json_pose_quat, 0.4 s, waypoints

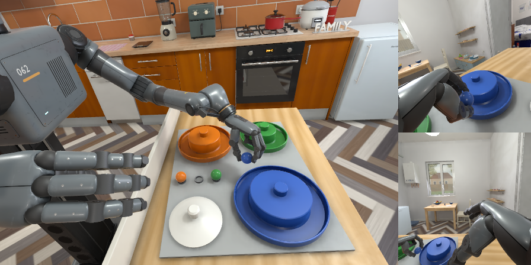R 427 -355 348, 54 54 -64, 84 -37 40, 96, tips 17 -13 122, 29 106 123, 6 107 125, -18 107 121. L 664 -76 94, 4 -45 -89, -90 38 -23, 28, tips 17 -22 123, 25 -68 125, 6 -65 124, -13 -41 57. Camera 565 -531 531, -7 81 -59, 99 1 -10
{"right": {"position": [0.427, -0.355, 0.348], "rotation": [0.050, -0.714, -0.558, -0.420], "gripper": 0.096, "thumb": [0.017, -0.013, 0.122], "index": [0.029, 0.106, 0.123], "middle": [0.006, 0.107, 0.125], "ring": [-0.018, 0.107, 0.121]}, "left": {"position": [0.664, -0.076, 0.094], "rotation": [0.106, 0.517, -0.824, 0.205], "gripper": 0.028, "thumb": [0.017, -0.022, 0.123], "index": [0.025, -0.068, 0.125], "middle": [0.006, -0.065, 0.124], "ring": [-0.013, -0.041, 0.057]}}

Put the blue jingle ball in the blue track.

{"right": {"rotation": [0.050, -0.714, -0.559, -0.420]}, "left": {"position": [0.738, -0.074, 0.075], "rotation": [0.081, 0.597, -0.767, 0.218], "gripper": 0.013, "thumb": [0.019, -0.037, 0.120], "index": [0.024, -0.059, 0.123], "middle": [0.006, -0.059, 0.122], "ring": [-0.013, -0.042, 0.056]}}
